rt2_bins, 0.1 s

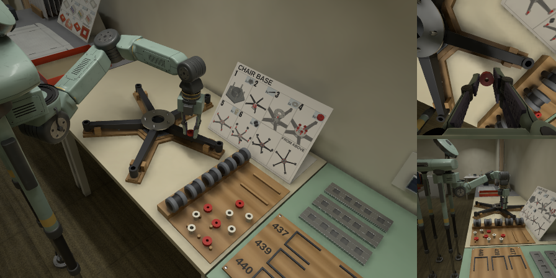R 624 -249 116, 0 -1 -100, 57 -82 1, 27. Base. Camera 40 -884 828, 55 51 -66, 72 -70 6

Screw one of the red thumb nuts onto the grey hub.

0 134 150 127 128 128 164 203 128 128 128
